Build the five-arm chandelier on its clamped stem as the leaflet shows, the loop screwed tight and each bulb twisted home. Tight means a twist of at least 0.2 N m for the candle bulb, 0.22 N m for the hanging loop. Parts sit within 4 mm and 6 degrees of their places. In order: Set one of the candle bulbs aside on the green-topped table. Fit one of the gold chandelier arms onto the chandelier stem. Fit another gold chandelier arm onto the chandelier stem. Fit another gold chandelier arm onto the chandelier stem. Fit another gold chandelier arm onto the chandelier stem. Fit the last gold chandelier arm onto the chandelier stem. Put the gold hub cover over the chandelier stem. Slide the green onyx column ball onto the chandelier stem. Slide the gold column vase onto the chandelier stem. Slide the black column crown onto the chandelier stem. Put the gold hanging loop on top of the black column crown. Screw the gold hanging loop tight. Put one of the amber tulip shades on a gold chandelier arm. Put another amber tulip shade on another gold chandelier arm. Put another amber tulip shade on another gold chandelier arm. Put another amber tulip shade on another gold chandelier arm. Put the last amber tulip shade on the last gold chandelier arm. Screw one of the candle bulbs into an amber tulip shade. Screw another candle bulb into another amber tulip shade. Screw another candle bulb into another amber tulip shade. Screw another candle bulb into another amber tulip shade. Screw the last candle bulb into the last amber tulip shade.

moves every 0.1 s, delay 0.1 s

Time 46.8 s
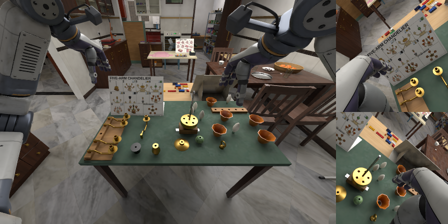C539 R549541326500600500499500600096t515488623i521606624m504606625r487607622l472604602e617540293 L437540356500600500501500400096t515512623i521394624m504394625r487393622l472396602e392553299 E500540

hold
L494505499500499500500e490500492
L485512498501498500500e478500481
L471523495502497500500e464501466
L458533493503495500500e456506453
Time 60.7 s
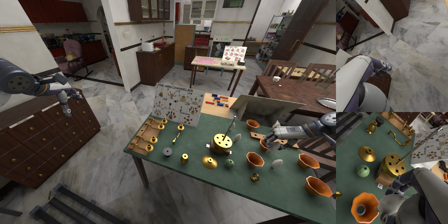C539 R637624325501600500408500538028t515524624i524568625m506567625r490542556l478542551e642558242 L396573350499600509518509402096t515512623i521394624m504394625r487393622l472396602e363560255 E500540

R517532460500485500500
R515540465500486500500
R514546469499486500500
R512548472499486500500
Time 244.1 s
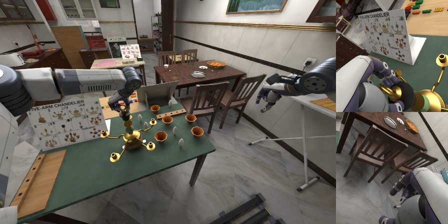C539 R605573351502600509516491598026t515518624i515576625m507543574r490540566l479539559e640550253 L440594367500600501600500495032t515476624i524429625m506429625r490460566l478460559e412530307 E500540

L501500500499466500500t500494500i500505500m500506500
L500500500499482500500t500491500m500509500e513502505
Lt500496500i500505500m500504500
L499500499500500500500t500502500i500505500
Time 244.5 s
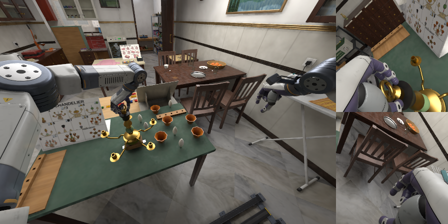C539 R605574351502600509516491598026t515518624i515576625m507543574r490540566l479539559e640550253 L440594367500600500594500535024t515473624i524433625m506434625r490460566l478460559e418530310 E500540

L499500499500503500500t500499500i500501500m500501500
L500500500500514500500t500491498i500502499m500504499r500500499l501500499
L500500500500527500500t501485496i499503498m500506498r500500497l501500497
L500500500500542500500t500488497i499503499e475487485
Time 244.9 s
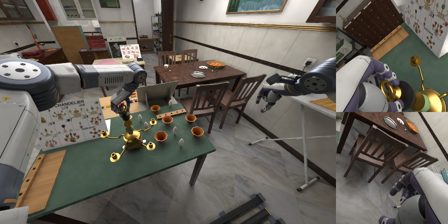C539 R605574351502600509516491598026t515518624i515576625m507543574r490540566l479539559e640550253 L440594367500600500597500522022t516473624i524435625m506436625r490460565l479460559e415528308 E500540

L499500500500553500500t500488497i499504499r500500497l501500497
L499499500501559500500t500486497i499505499m499507498r500500497e458490474
L499499500501560500500t500485495i499506498m499507497l500500498
L499499500500560500500t500483495i499507498m500508497r500500497l500500498e454501468
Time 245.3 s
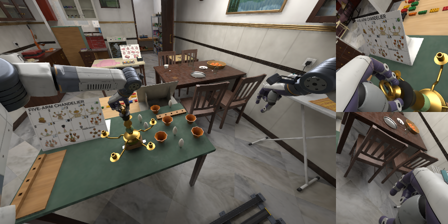C539 R605574351501600509516491598026t515518624i515576625m507543574r490540566l479539559e640550253 L440594367500600500586500448021t516472624i523435625m506436625r490460561l479460555e400525298 E500540

L499499500500559500500t499483495l500500498
L499499500501556499500r500499497l500499498e459511467
L500499500501553499500l500499498
L500499500501548499500
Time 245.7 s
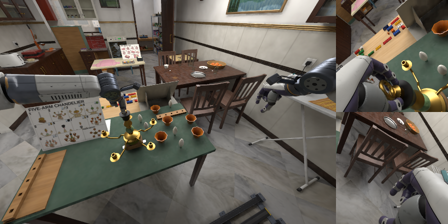C539 R605574351501600509516491598026t515518624i515576625m507543574r490540566l479539559e640550253 L440594367500600499518499402021t516471624i523435625m506436625r490460558l479460553e384529286 E500540

L500499500501542499500t498484495r499499499l500499499
L500498500500539499500
L500498500500538499500
L499499501500538499500m500509496r500498499
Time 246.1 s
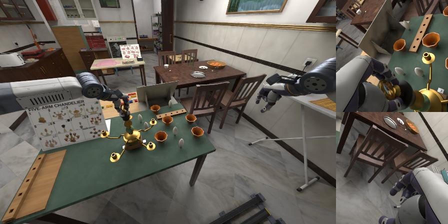C539 R605574351502600509516491598026t515518624i515576625m507543574r490540566l479539559e640550253 L440594367499600500464499407021t515471624i523435625m506435625r490459557l478459551e379534282 E500540

L499498501500538499500
L499499500500541500500
L500499500500545500500
L500499500500548500500
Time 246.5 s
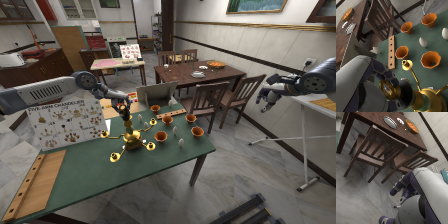C539 R605574351502600509516491598026t515518624i515576625m507543574r490540566l479539559e640550253 L440594367499600500415499448021t515471624i524435625m507435625r490457556l478458551e380544287 E500540

L500499500500553500500e531510534
L500499500500558500500
L500499500500560500500e552502543
L500499500499557500500
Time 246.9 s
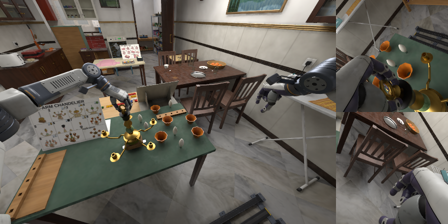C539 R605573351502600509516491598026t515518624i515576625m507543574r490540566l479539559e640550253 L440594367500600501401499513021t515471624i524435625m507435625r490457556l478458551e391547297 E500540

L500499499499547501500
L500499499500533501500
L500499499500517501500
hold
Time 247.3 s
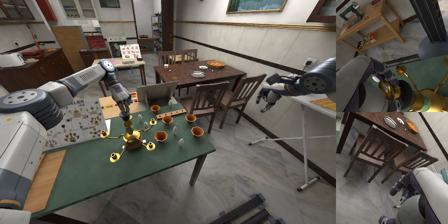C540 R605574351502600509516491598026t515518624i515576625m507543574r490540566l479539559e640550252 L440594367501600500433500574021t515471624i524435625m507435625r490457556l478458551e411548310 E500540

hold
hold
Lt500489497i500505499m500507498
L500499499500499500500t500497499i500501499m500502499
